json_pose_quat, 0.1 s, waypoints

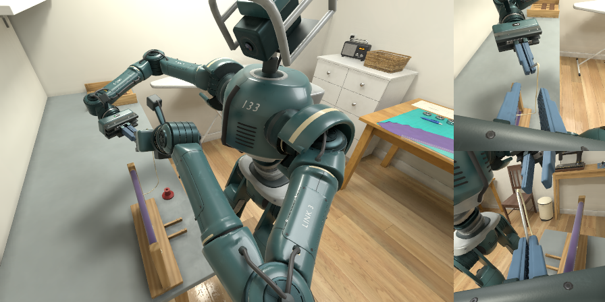R 371 -162 300, -45 83 -32, 88 48 2, 2. L 353 -67 350, 16 -85 -51, -97 -5 -23, 26. Base. Camera 413 451 685, -40 -69 -60, -87 48 3
{"right": {"position": [0.371, -0.162, 0.300], "rotation": [0.496, -0.410, -0.703, -0.304], "gripper": 0.002}, "left": {"position": [0.353, -0.067, 0.350], "rotation": [0.262, 0.589, -0.638, 0.422], "gripper": 0.026}, "base": [0.000, 0.000, 0.000]}

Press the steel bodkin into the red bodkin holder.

{"right": {"position": [0.372, -0.147, 0.296], "rotation": [0.532, -0.389, -0.684, -0.314], "gripper": 0.000}, "left": {"position": [0.350, -0.072, 0.350], "rotation": [0.262, 0.597, -0.629, 0.423]}, "base": [-0.001, 0.000, 0.000]}
